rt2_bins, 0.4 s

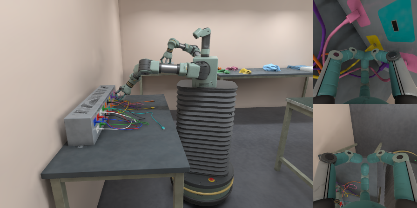R 423 -413 267, 36 -13 -93, -87 31 -38, 13, tips 0 -14 132, 12 7 132, -13 8 133. L 691 142 46, 60 18 -78, 75 23 62, 0, tips 0 4 134, 6 -4 135, -6 -4 135. Base. Camera 11 1543 487, 24 -92 -30, -97 -24 -2

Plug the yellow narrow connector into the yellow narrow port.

0 128 128 128 128 128 128 232 128 128 128 128 128 128 128 128 128 121 125 129 120 152 122 217 128 157 143 159 110 152 97 110 151 128 128 128
